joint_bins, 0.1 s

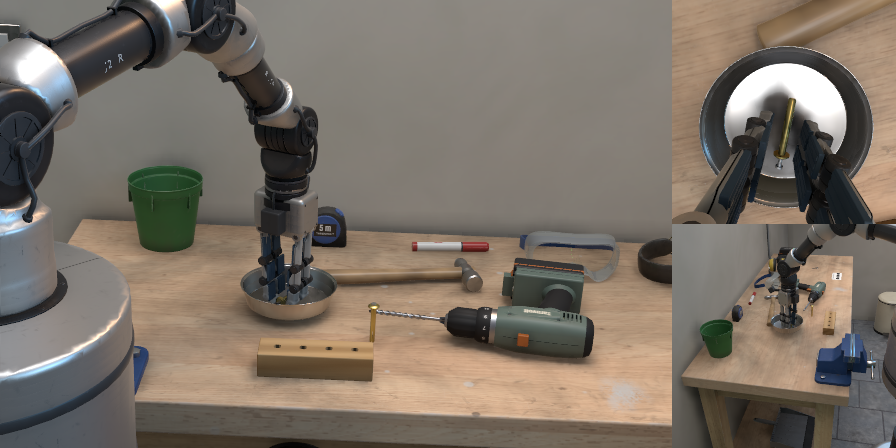R joints -18 73 64 0 41 0, 606 188 921, 3 1 -100, 31 -95 0, 29. Torso joints 239. Camera -435 -976 1666, 65 66 -38, 72 -69 4

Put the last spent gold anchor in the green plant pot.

128 123 131 128 130 128 61 128
